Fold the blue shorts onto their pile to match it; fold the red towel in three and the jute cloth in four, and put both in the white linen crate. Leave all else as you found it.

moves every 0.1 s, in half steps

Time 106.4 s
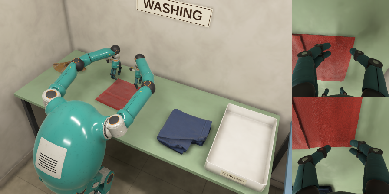C541 R496807640500600500546500589045t500469645i512530647m488530647e509754566 L450806668500600500546500589044t500531645i512470646m488470647e389757627

R517522520500506500500t500502500i500497500m500497500 L509520524502506501500t500498500i500502500m500502500
R510520514500506500500t500503500i500497500m500497500 L505520516503506499500t500497500i500503500m500503500
R506520508501506498500t500509499i500492499m500493499 L503520509501506498500t500490498i500508499m500508499
R503522505t500501500i500498500m500499500e498502499 L503520505t500499500i500501500m500501500
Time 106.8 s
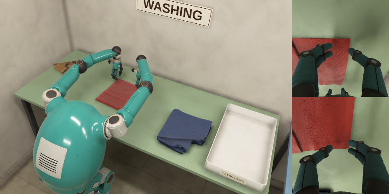C541 R499811643500600500550500586037t500473645i512527647m488527646e506758569 L451811672500600500550500586037t500527645i512473646m488473646e393760626

R501522503t500507499i500494499m500494499 L502522501t500493499i500505499m500506499
R500520500t500498501i500501501m500501501 L500522500t500503501i500499500m500499500
R501522498 L500522500t500502501
R500516500 L500518500i500499501
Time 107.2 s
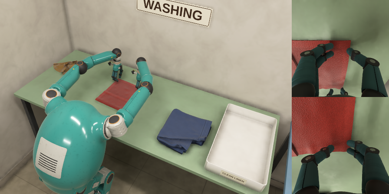C541 R499816643501600500551500586033t500475645i512525647m488525646e507759569 L452816672500600500551500586033t500526645i512475646m488475646e393762626

R500514500 L500516500
R500514500i500501500 L500512500
R500512500 L500510500
R500510500 L500510500
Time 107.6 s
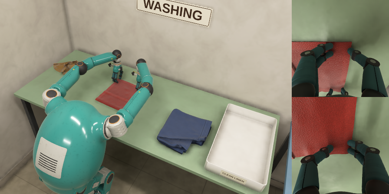C541 R499819643500600500551500586035t500473645i512526647m488526647e507760569 L452818672500600500551500586036t500527646i512474647m488474646e393763626

R500508500 L500508500
L500508500
Lm500500501
hold
Lm500499501
Rt500504500i500495500m500495500 Lt500496500i500504500m500503500
